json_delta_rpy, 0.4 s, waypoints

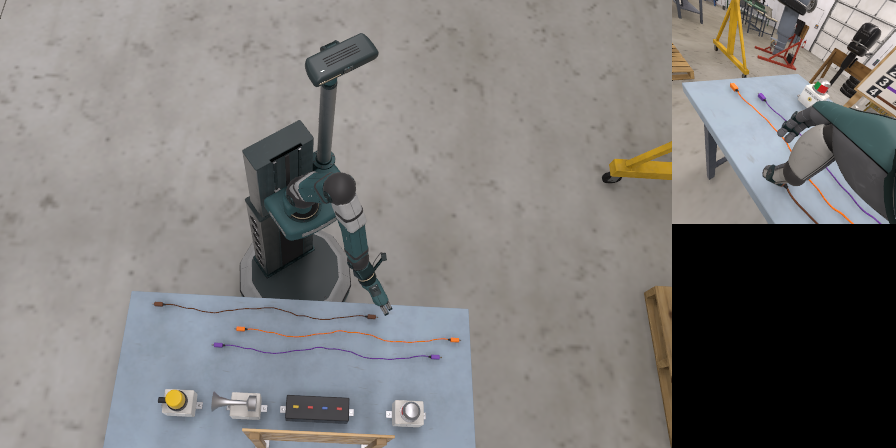R 497 74 962, 10 26 -96, 97 -23 4, 50, tips 15 15 124, 24 79 125, 7 79 125. Base. Camera 878 -536 3116, -31 27 -91, 56 83 5

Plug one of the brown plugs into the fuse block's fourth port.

{"arm": {"position": {"x": 7.5, "y": -49.5, "z": -67.1}, "rotation": {"roll": 0.0, "pitch": -0.3, "yaw": -6.2}, "thumb": {"thumb_x": 0.1, "thumb_y": -0.1, "thumb_z": 0.0}, "index": {"index_x": 0.0, "index_y": 0.1, "index_z": 0.0}, "middle": {"middle_x": 0.0, "middle_y": 0.1, "middle_z": 0.0}}, "base": {"forward": -0.1, "left": 0.0, "turn_left": 0.0}}
